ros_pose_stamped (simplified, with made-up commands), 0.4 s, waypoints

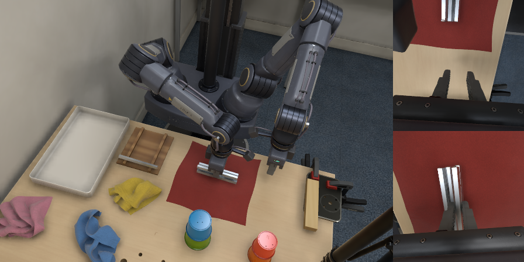R 407 157 28, -1 0 -100, 100 0 -1, 13. L 370 321 91, 0 0 -100, -100 1 0, 30. Base. Camera 1049 234 988, -63 -16 -76, -31 95 6
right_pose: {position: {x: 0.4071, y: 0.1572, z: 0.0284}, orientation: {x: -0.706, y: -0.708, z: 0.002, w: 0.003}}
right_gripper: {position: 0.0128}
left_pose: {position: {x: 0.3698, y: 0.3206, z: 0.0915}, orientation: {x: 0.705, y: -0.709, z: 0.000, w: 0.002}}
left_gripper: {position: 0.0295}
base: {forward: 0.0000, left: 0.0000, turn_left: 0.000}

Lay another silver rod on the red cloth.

right_pose: {position: {x: 0.4077, y: 0.1570, z: 0.0256}, orientation: {x: -0.706, y: -0.708, z: 0.002, w: 0.003}}
right_gripper: {position: 0.0278}
left_pose: {position: {x: 0.3698, y: 0.3205, z: 0.0915}, orientation: {x: 0.705, y: -0.709, z: 0.000, w: 0.001}}
